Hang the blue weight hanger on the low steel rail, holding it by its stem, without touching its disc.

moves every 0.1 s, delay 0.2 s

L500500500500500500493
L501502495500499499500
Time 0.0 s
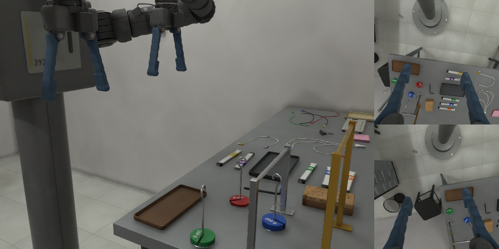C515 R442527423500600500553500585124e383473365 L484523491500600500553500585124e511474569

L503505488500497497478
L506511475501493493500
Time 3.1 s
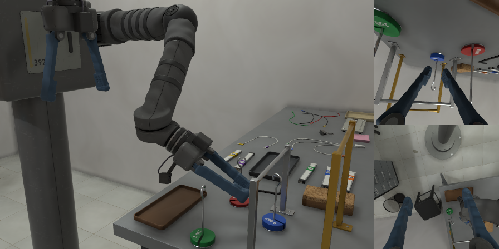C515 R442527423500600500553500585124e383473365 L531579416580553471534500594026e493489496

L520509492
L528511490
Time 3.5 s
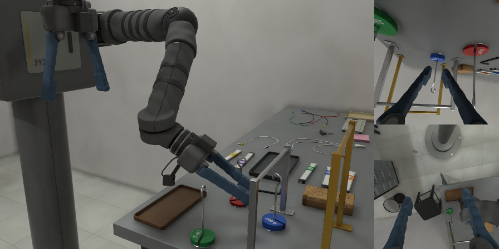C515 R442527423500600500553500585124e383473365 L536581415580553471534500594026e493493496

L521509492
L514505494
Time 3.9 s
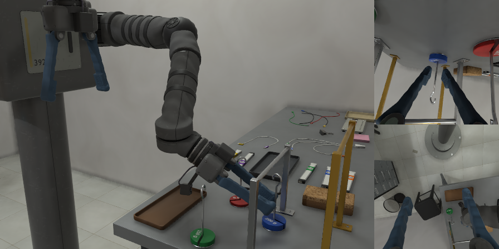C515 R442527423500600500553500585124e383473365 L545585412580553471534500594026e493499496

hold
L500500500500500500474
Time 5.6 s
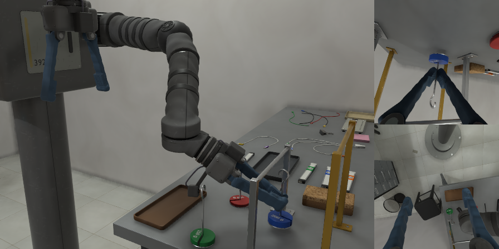C515 R442527423500600500553500585124e383473365 L549580407582553480523500597002e487500489

L496479500
L495484503
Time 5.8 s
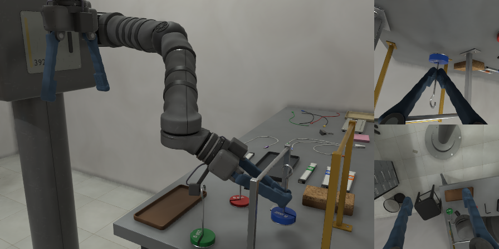C515 R442527423500600500553500585124e383473365 L549575405583553486516500599002e485499487

L496489503
L497494503
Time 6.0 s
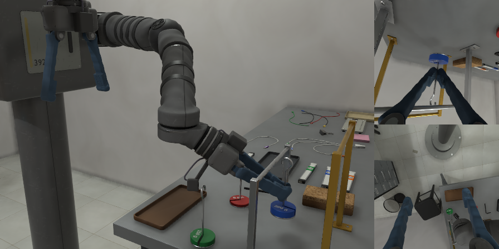C515 R442527423500600500553500585124e383473365 L548572406584553488514500599002e484497486

hold
hold
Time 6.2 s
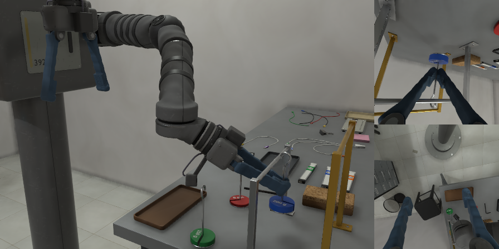C515 R442527423500600500553500585124e383473365 L547571406584553488514500599002e485495487

hold
hold
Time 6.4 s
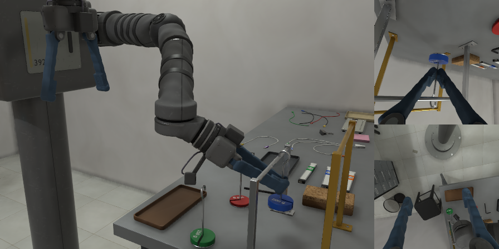C515 R442527423500600500553500585124e383473365 L547571407584553488514500599002e485495487

L498498501
L496497503
L495498504
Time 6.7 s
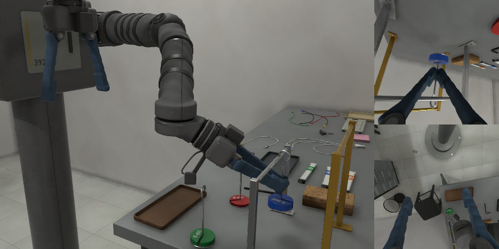C515 R442527423500600500553500585124e383473365 L547571407584553488514500599002e485495487

L495500504
L495502503
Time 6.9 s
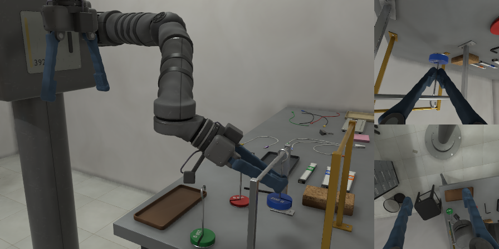C515 R442527423500600500553500585124e383473365 L546570407584553488514500599002e486494487

L496503503
L496504503
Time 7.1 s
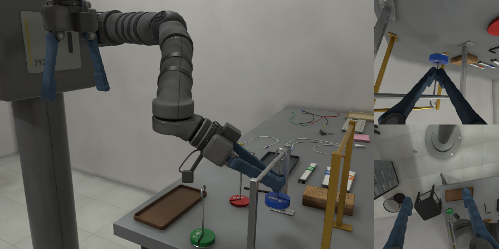C515 R442527423500600500553500585124e383473365 L546571408584553488514500599002e486493488

L497504502
L497505502
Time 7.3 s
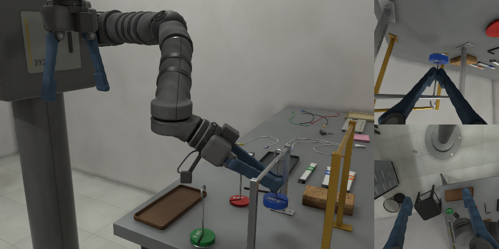C515 R442527423500600500553500585124e383473365 L545571408584553488514500599002e486493488

L498506501
L499507501
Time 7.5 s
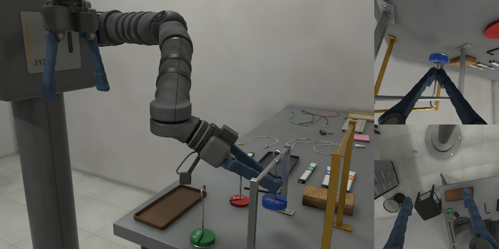C515 R442527423500600500553500585124e383473365 L544572409584553488514500599002e486494488

L499507500
hold
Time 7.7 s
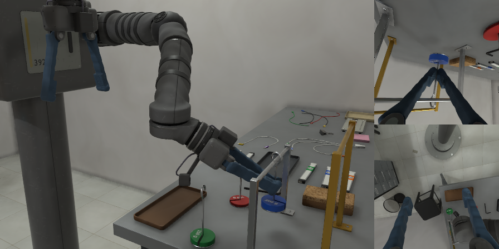C515 R442527423500600500553500585124e383473365 L544573409584553488514500599002e486494488

hold
hold
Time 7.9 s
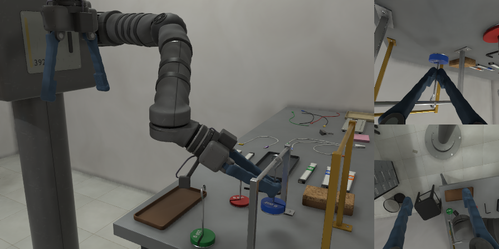C515 R442527423500600500553500585124e383473365 L544574409584553488514500599002e486495487

L500500500500500500520
hold
L496499501
L490498502
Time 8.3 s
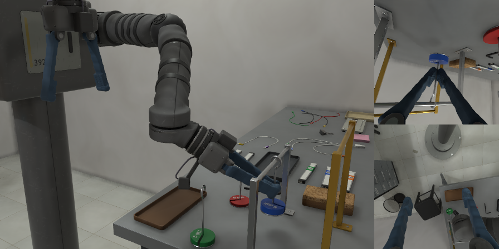C515 R442527423500600500553500585124e383473365 L544575409584553488514500599002e486495487

L477491503
L466483505
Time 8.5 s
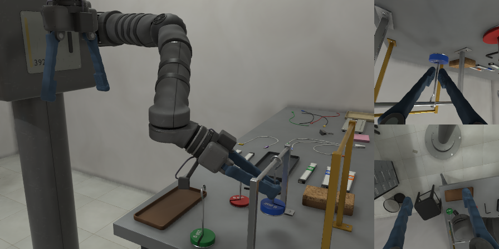C515 R442527423500600500553500585124e383473365 L543574409584553488514500599026e486494487

L458471506
L458463506e495462499
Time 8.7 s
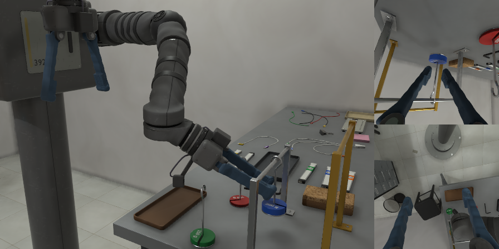C515 R442527423500600500553500585124e383473365 L536571410584553487514500599026e485491487

L465464505501499500500
L474471504
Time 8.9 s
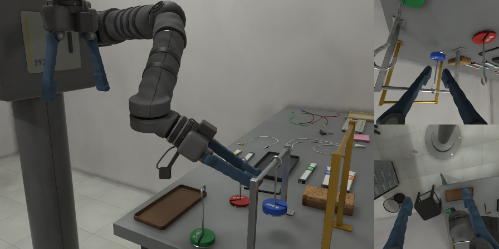C515 R442527423500600500553500585124e383473365 L531566411584553487515501599026e485484487

L485483503
hold
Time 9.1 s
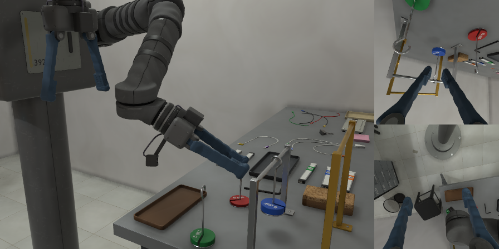C515 R442527423500600500553500585124e383473365 L525560411584553488514500599026e484479487

hold
hold
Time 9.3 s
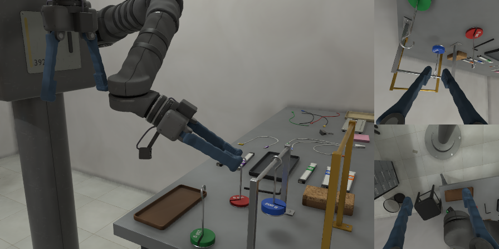C515 R442527423500600500553500585124e383473365 L524558412584553488514500599026e483477487

hold
hold
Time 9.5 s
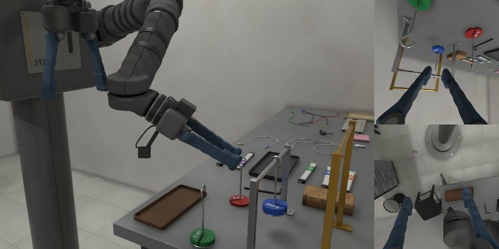C515 R442527423500600500553500585124e383473365 L524558412584553488514500599026e483477487

L500500500
hold
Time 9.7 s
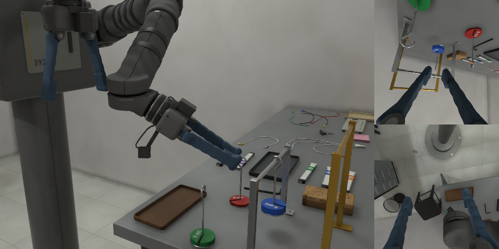C515 R442527423500600500553500585124e383473365 L524558412584553489514500599026e483477487

hold
hold
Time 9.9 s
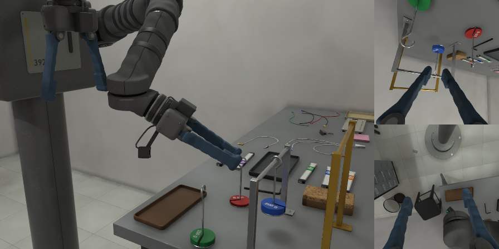C515 R442527423500600500553500585124e383473365 L524558412584553489514500599026e483477487

hold
hold
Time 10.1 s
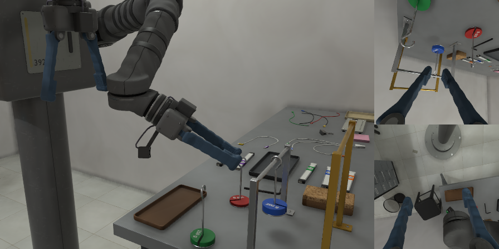C515 R442527423500600500553500585124e383473365 L524558412584553489514500599026e483477487

hold
hold
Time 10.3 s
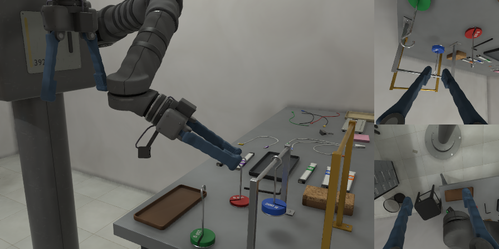C515 R442527423500600500553500585124e383473365 L524558412584553489514500599026e483477487

hold
hold
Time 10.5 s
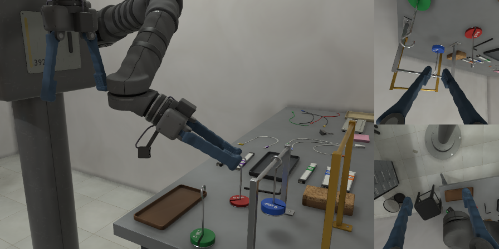C515 R442527423500600500553500585124e383473365 L524558412584553489514500599026e483477487

hold
hold
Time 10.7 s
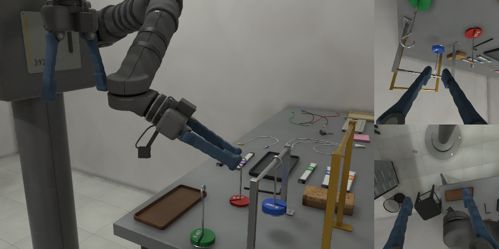C515 R442527423500600500553500585124e383473365 L524558412584553489514500599026e483477487

done
